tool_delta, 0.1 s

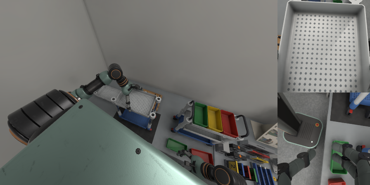R 240 662 -14, -35 91 22, 25 -14 96, 30, tips 0 -24 145, 12 23 146, -12 23 147. L -18 534 315, 44 88 -19, -40 0 -92, 126, tips 0 88 137, 12 -86 139, -12 -88 138. Base. Head 33 55. Camera 878, 0 82 57, 100 0 0

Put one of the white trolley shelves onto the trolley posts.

R500500500500500500501t500500500i500501500m500500499 L500502500500500500500t500474510i500516507m500525510 B500500500
